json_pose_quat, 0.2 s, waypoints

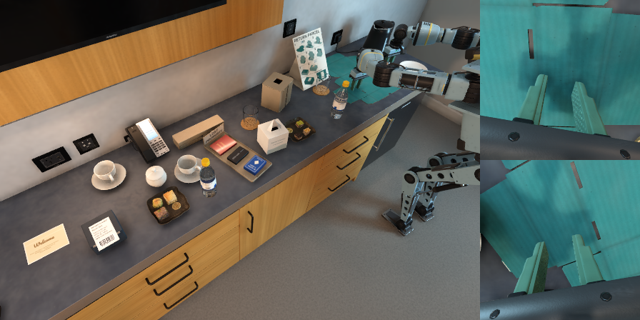R 658 -82 58, -1 0 -100, 9 100 0, 30. L 614 213 22, 0 -1 -100, 10 100 -1, 30. Base. Camera -323 1529 1082, 56 -32 -76, -49 -87 0
{"right": {"position": [0.658, -0.082, 0.058], "rotation": [0.004, -0.047, -0.999, 0.002], "gripper": 0.030}, "left": {"position": [0.614, 0.213, 0.022], "rotation": [0.002, 0.048, 0.999, -0.004], "gripper": 0.030}, "base": [0.000, 0.000, 0.000]}

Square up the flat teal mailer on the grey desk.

{"right": {"position": [0.662, -0.082, 0.024], "rotation": [0.000, -0.047, -0.999, 0.002]}, "left": {"position": [0.614, 0.213, 0.017]}}
